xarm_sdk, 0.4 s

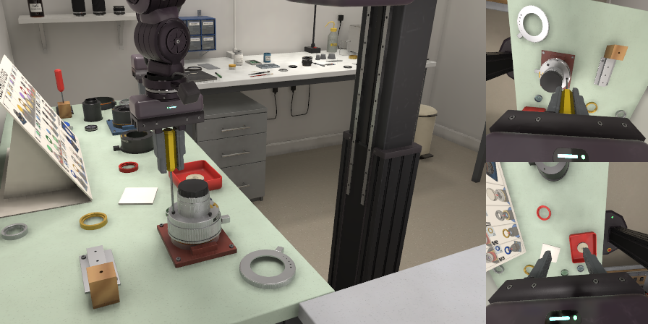R 386 -199 181, 1 0 -100, -100 1 -1, 62. L 446 105 170, 0 0 -100, 100 6 0, 20. Base. Camera 611 774 471, -38 -84 -40, -91 41 1
right.set_servo_cartesian([386.1, -199.2, 181.4, -179.7, -0.1, -90.5])
right.set_gripper_position(481)
left.set_servo_cartesian([445.6, 104.7, 169.8, -179.8, 0.1, 93.2])
left.set_gripper_position(152)
base.move(0.0, 0.0, 0.0)

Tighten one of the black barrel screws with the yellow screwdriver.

right.set_servo_cartesian([386.3, -199.2, 181.4, -179.7, -0.2, -90.5])
left.set_servo_cartesian([448.1, 102.6, 168.2, -179.9, 0.0, 38.1])
left.set_gripper_position(1)
base.move(-0.2, -0.2, 0.0)
